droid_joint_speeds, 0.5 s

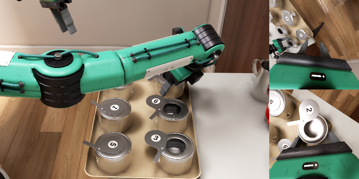R joints 85 51 -85 37 112 -92 79, 701 -571 52, 3 43 -90, 100 -5 1, 85. L joints 96 -14 -78 71 85 -83 82, 528 -298 203, 14 -31 -94, 9 95 -30, 43. Torso joints 521. Camera 74 -1050 663, 54 56 -63, 72 -69 0

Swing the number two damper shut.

[0.22, 0.26, 0.00, 0.72, 0.01, -0.03, 0.54, 0.29, 0.01, 0.00, 0.01, -0.01, 0.01, -0.01, 0.00, 0.60, -0.007]
